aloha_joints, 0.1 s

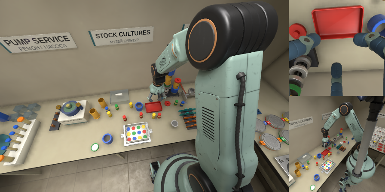R joints -8 27 112 -2 35 -47, 447 59 159, 1 0 -100, 55 83 0, 53, tips 0 -34 147, 30 17 147, -30 17 146. Torso joints 307. Base. Head -9 54. Camera 42 199 769, 57 -9 -81, -15 -99 0
[-0.133, 0.472, 1.962, -0.031, 0.609, -0.827, 0.37, 0.000, -0.034, 0.147, 0.030, 0.017, 0.147, -0.030, 0.017, 0.146, 0.307, 0.000, 0.000, 0.000, -0.150, 0.950]

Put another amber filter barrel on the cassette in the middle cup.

[-0.255, 0.498, 1.927, -0.037, 0.617, -0.797, 0.38, 0.000, -0.035, 0.147, 0.030, 0.018, 0.146, -0.030, 0.017, 0.146, 0.307, 0.000, 0.000, 0.000, -0.149, 0.950]
